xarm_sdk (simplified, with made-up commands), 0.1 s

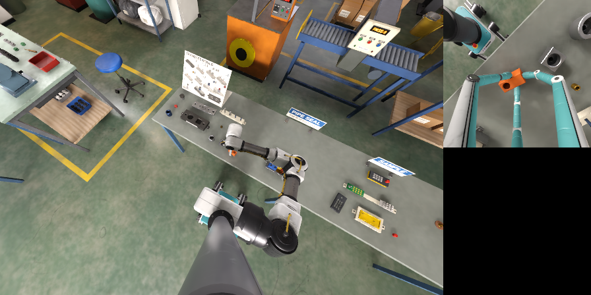R 399 136 43, 0 0 -100, 97 25 0, 27, tips 0 -20 198, 17 10 199, -18 11 199. Base. Camera 34 23 1065, 32 17 -93, 46 -89 0
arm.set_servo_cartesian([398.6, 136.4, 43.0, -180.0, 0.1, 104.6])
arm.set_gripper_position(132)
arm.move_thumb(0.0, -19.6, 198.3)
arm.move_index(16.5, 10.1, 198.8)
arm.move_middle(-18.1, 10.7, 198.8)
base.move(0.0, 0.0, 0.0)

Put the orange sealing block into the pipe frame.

arm.set_servo_cartesian([400.5, 118.8, 83.2, -180.0, 0.1, 104.8])
arm.set_gripper_position(60)
arm.move_thumb(0.0, -5.5, 194.0)
arm.move_index(-1.0, -0.2, 192.3)
arm.move_middle(0.1, -0.4, 192.1)
